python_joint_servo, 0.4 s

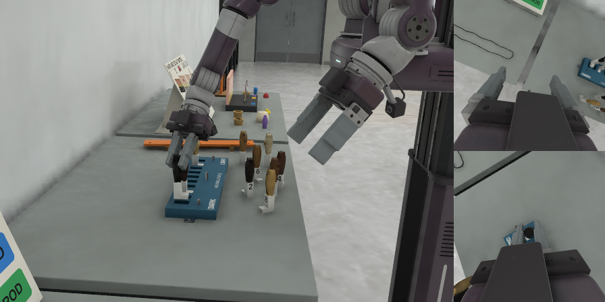R joints -28 73 15 67 -77 -28 40, 513 165 125, 21 62 -76, 94 -33 -1, 22. L joints 78 29 20 128 -67 -37 5, 250 486 277, 60 15 -79, 26 -97 1, 94. Torso joints 883. Base. Camera 327 1191 474, 7 -95 -29, -100 -8 3
right.servo_j([-0.485, 1.270, 0.262, 1.169, -1.339, -0.482, 0.703])
right.gripper.move(0.022)
left.servo_j([1.365, 0.507, 0.352, 2.235, -1.174, -0.650, 0.088])
left.gripper.move(0.094)
torso.move(0.883)
base.move(0.000, 0.000, 0.000)

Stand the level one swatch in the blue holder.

right.servo_j([-0.488, 1.327, 0.251, 1.123, -1.341, -0.483, 0.704])
right.gripper.move(0.012)
left.servo_j([1.364, 0.507, 0.352, 2.235, -1.174, -0.649, 0.089])
